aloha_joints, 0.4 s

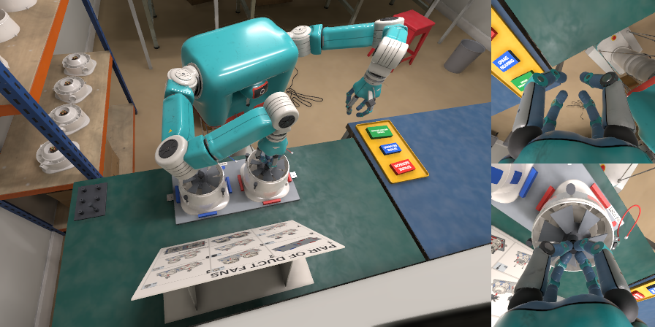R joints 90 49 -45 104 -81 115 -172, 443 -168 137, 1 1 -100, 38 93 1, 9, tips 0 -10 123, 11 0 123, 0 13 123, -12 0 123. L joints 109 62 -68 99 -67 103 -28, 452 196 180, 0 -1 -100, -6 -100 1, 31, tips 0 22 123, 22 0 123, 0 -22 123, -22 0 123. Torso joints 265. Base. Camera 724 -495 764, -41 35 -84, 56 83 6
[1.902, 1.075, -1.180, 1.730, -1.169, 1.792, -0.494, 0.24, 0.000, 0.022, 0.123, 0.022, 0.000, 0.123, 0.000, -0.022, 0.123, -0.022, 0.000, 0.123, 1.565, 0.862, -0.779, 1.812, -1.410, 2.000, -3.005, 0.07, 0.000, -0.010, 0.123, 0.011, 0.000, 0.123, 0.000, 0.013, 0.123, -0.012, 0.000, 0.123, 0.265, 0.000, 0.000, 0.000]

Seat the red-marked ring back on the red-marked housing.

[1.903, 1.072, -1.180, 1.723, -1.170, 1.794, -0.497, 0.25, 0.000, 0.023, 0.122, 0.023, 0.000, 0.123, 0.000, -0.022, 0.123, -0.022, 0.000, 0.123, 1.542, 0.861, -0.790, 1.823, -1.427, 1.985, -3.009, 0.00, 0.000, -0.005, 0.120, 0.003, 0.000, 0.118, 0.000, 0.003, 0.118, -0.003, 0.000, 0.119, 0.264, 0.000, 0.000, 0.000]
